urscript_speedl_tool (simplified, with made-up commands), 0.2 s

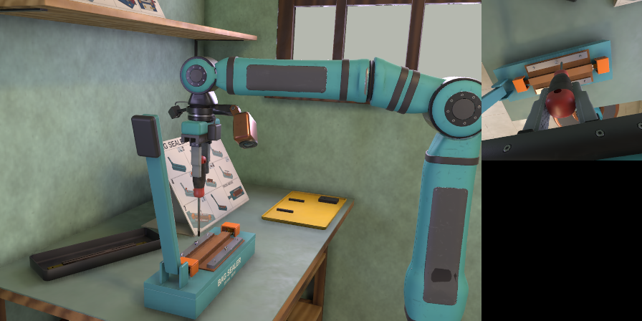R -88 250 1048, 0 100 0, 37 0 93, 31. Camera 1305, 1 21 98, 100 -3 0

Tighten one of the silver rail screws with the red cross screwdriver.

speedl(in_tool([0.000, 0.000, 0.000, 0.00, 0.00, 0.00]), a=5)
rq_move(205)
